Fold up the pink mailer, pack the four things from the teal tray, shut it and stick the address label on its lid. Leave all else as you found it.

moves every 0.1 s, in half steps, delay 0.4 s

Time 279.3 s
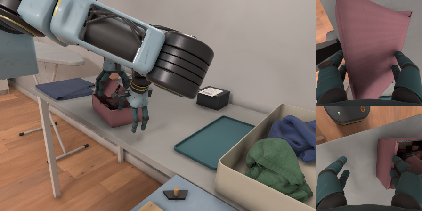C523 R483587432479592533449461577099t519443631i519558631m481558631r481443631e513521342 L460575468496600497583505555108t519563631i519439631m481439631r481563631e394494492

Ri500484503 L502504506
L500508504498500504500t500496501i500507501m500507501r500491501
L496512502506500494500t500495500i500509501m500509501r500490501
L492514500514500482500t500494501i500511502m500510502r500489502
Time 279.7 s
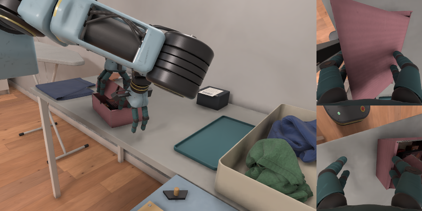C523 R483587432479592533449461577099t519443631i519558631m481558631r481443631e513521342 L461575468488599492583515554098t519558632i519444633m481444633r481558632e397496490

Ri500484503 L486516496520500472500t500493500i500512501m500512501r500487501
L482514492523500468500t500492501i500513501m500513501r500486501e462474519
Rm500486503 L480510490521500468500t500492500i500514500m500513500r500485500e466472515
L484508492514500478500t500492500i500515500m500514500r500484500
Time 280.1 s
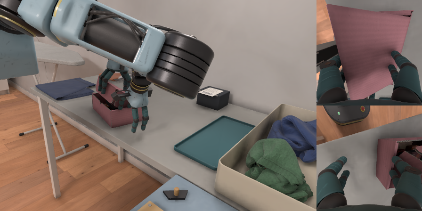C523 R483587432479592533449461577099t519443631i519558631m481558631r481443631e513521342 L461575469489599493583513554094t519556632i519446633m481446633r481555632e396495490

L490504494i500510499m500510499r500489499
Ri500484503 Lt500501499i500499499m500499499r500498500
hold
hold
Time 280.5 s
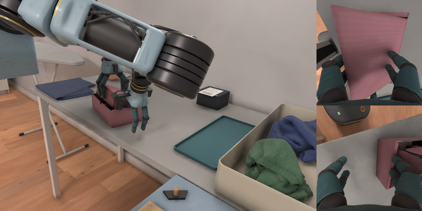C523 R483587432479592533449461577098t519443631i519558631m481557631r481443631e513521342 L459577468508600506583491555077t519548633i519455633m481455633r481546633e390491493

Lt500501500i500501500
Rm500487502 Lm500502500
hold
hold
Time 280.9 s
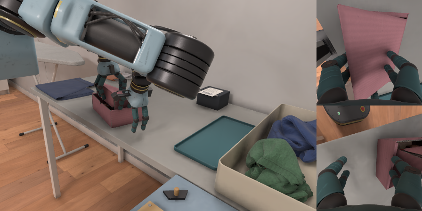C523 R483587432479592533449461577098t519443631i519557631m481557631r481443631e513521342 L458577467511599507583487555077t519547632i519455632m481454632r481546632e390491493

L494504498498500502500
L490506496
L488508494496500506500
R498514498 L488510494494500508500i500502500
R500500494 L490510494492500514500m500502500
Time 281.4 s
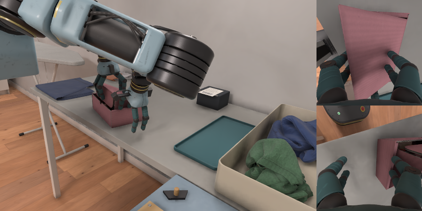C523 R483587432479592533449461577098t519443631i519557631m481557631r481443631e513521342 L458577467510599507583488555079t519548632i519454632m481454632r481546632e390491494

R502484490 L490512496488500516500t500494500i500506500m500506500r500491500
R506472484m500489503 L492512496486500520500t500493500i500508500m500508500r500489500
R510462480i500490502m500494502 L492512494484500522500t500492500i500510500m500510500r500487500
R510456478i500505499m500506499 L492514494484500526500t500491500i500512500m500512500r500485500
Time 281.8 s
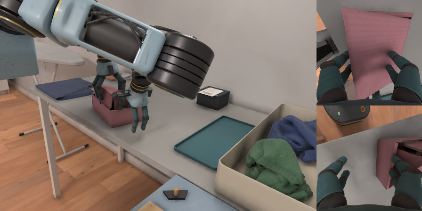C523 R483587432479592532449462577097t519443631i519556631m481556631r481443631e513521342 L457578466507600504583492555081t519550632i519454632m481454632r481550632e390492494

R510460480i500512498m500510498 L492516496482500526500t500489500i500513499m500513499r500483500
R508474486i500513497m500510497 L492516496486502522500i500514499m500514499r500481500
Ri500509498 Lt500489499i500512498m500512498r500482499
Lt500493500i500509499m500509499r500487499
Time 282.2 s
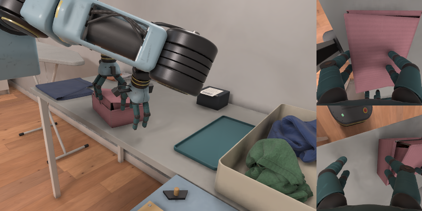C523 R484581429481594529448465578087t519443631i519546634m481549633r481443631e513518340 L456579466495600497583506555077t519549631i519456632m481456632r481549631e392494493

Rm500502500 Lt500503500i500489500m500489500r500509500
Lt500510500i500484500m500484500r500516500
Lt500512500
Lt500512500i500492500m500492500r500512500
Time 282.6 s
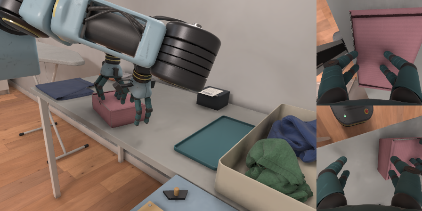C523 R486579427481594529448466578097t519443631i519556631m481556631r481443631e513516338 L456580465488599493583514554051t519537630i519470631m481470631r481530631e394497491

L500506502t500509500r500510500
Lt500508500r500508500
L500500500500500500500t500507500r500508500
L498500500
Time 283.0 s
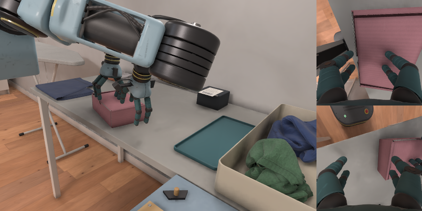C523 R485578427481594529448466578098t519443631i519557631m481558631r481443631e513516338 L455580465487599492583515554072t519544631i519456631m481456631r481542631e395497491

hold
Lt500501500r500503500
hold
Lt500498500r500501500
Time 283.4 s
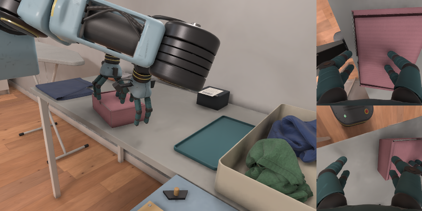C523 R486579427481594528448466578098t519443631i519557631m481558631r481443631e513516338 L455580465488599493583514554080t519550631i519454631m481454631r481547631e394496491

L498506498498500502500t500497500
L498510498t500496500
L498512496496498502500r500500499
Lt499496500
hold
Lt499496501r500499500
